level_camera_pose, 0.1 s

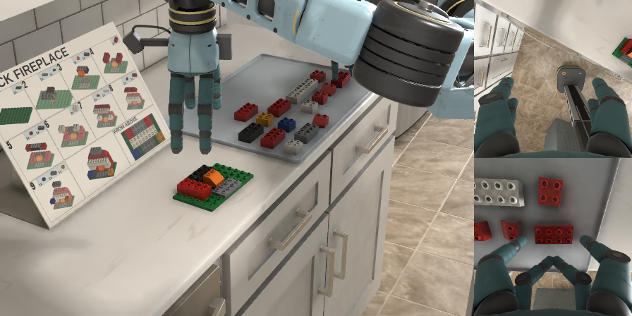R 283 767 1862, 0 100 0, 45 0 89, 77, tips 18 -46 131, 19 47 131, -19 5 131, -19 -5 131. L -60 452 925, 0 100 0, 8 0 100, 112, tips 19 66 131, 19 -66 131, -19 -66 131, -19 66 131. Base. Camera 1726, -1 48 88, 100 1 0
R571692716500600500545500589077t500500500i500500500m500500500r500500500 L485613481500600500508500600112t500500500i500500500m500500500r500500500 B500500500

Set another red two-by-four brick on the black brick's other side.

R571696716500600500545500589068t500506500i500495500m500501500r500499500
